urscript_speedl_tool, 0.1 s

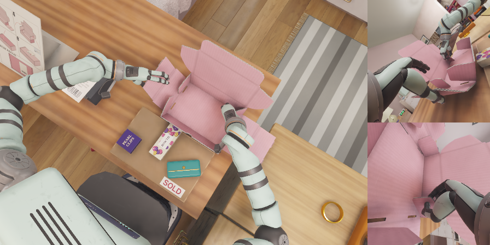R 190 937 274, 35 91 22, -36 -9 93, 0, tips 14 31 90, 16 42 91, 5 38 52. L -72 870 360, 57 82 -1, -82 57 2, 74, tips 12 4 105, 18 -82 106, 4 -83 105. Base. Camera 976, 2 97 25, 100 -2 0

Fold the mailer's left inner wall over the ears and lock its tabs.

speedl(in_tool([0.000, 0.000, 0.000, 0.00, 0.00, 0.00]), a=5) # right
rq_move(255) # right
set_thumb([0.000, 0.000, 0.000]) # right
set_index([0.000, 0.000, 0.000]) # right
set_middle([0.000, 0.000, 0.000]) # right
speedl(in_tool([0.059, -0.140, -0.022, 0.02, -0.08, -0.11]), a=5) # left
rq_move(22) # left
set_thumb([-0.007, 0.016, -0.014]) # left
set_index([0.000, 0.012, -0.010]) # left
set_middle([0.000, 0.023, 0.000]) # left
set_base([0.000, 0.000, 0.00])
